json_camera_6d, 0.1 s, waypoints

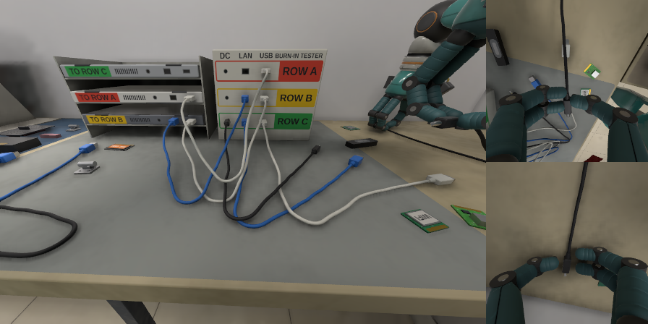R 406 -96 468, -3 84 53, -93 17 -32, 22, tips 0 -20 130, 12 19 131, -12 19 131. L 239 -41 188, -7 88 48, 17 48 -86, 4, tips 0 12 129, 12 -9 130, -12 -10 131. Base. Head 0 29. Camera 144, 0 -88 -48
{"right": {"position": [0.406, -0.096, 0.468], "rotation": [0.359, 0.509, -0.782, -0.933, 0.166, -0.320], "gripper": 0.022, "thumb": [0.000, -0.020, 0.130], "index": [0.012, 0.019, 0.131], "middle": [-0.012, 0.019, 0.131]}, "left": {"position": [0.239, -0.041, 0.188], "rotation": [0.984, -0.022, 0.177, 0.166, 0.481, -0.861], "gripper": 0.004, "thumb": [0.000, 0.012, 0.129], "index": [0.012, -0.009, 0.130], "middle": [-0.012, -0.010, 0.131]}, "base": [0.000, 0.000, 0.000], "head": [-0.001, 0.499]}

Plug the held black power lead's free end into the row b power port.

{"right": {"position": [0.406, -0.090, 0.471], "rotation": [0.368, 0.500, -0.784, -0.930, 0.175, -0.324], "gripper": 0.021, "thumb": [0.000, -0.020, 0.130], "index": [0.012, 0.019, 0.131], "middle": [-0.012, 0.019, 0.131]}, "left": {"position": [0.239, -0.041, 0.188], "rotation": [0.982, -0.028, 0.187, 0.177, 0.480, -0.859], "gripper": 0.000, "thumb": [0.000, 0.003, 0.123], "index": [0.012, -0.003, 0.127], "middle": [-0.012, -0.001, 0.127]}, "base": [0.000, 0.000, 0.000], "head": [-0.005, 0.499]}
